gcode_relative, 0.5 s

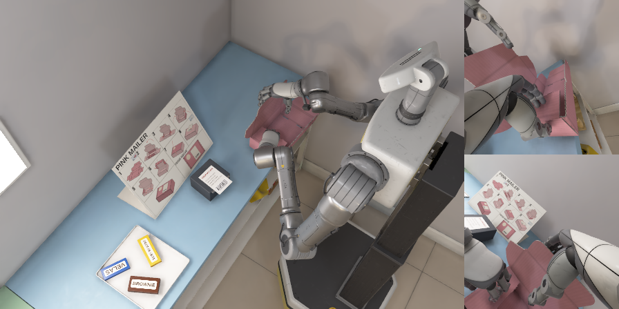R 523 -105 1027, 17 5 -98, 94 30 17, 91, tips 10 -3 134, 25 105 136, 7 104 135, -11 105 131. L 476 -45 860, 14 -24 -96, -37 89 -28, 43, tips 14 -21 134, 25 -80 135, 6 -81 135, -11 -81 132. Base. Camera -19 916 2527, 31 -43 -85, -80 -60 1

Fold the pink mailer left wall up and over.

T1 G91 G1 X-40.7 Y1.0 Z-8.0 A1.1 B-3.2 C0.3 S90.9
T2 G91 G1 X0.1 Y-0.1 Z-0.1 A0.0 B0.0 C0.0 S42.8
T2 M100 (index) 0.0 -1.5 0.1
T2 M100 (middle) -0.9 -0.2 -0.5
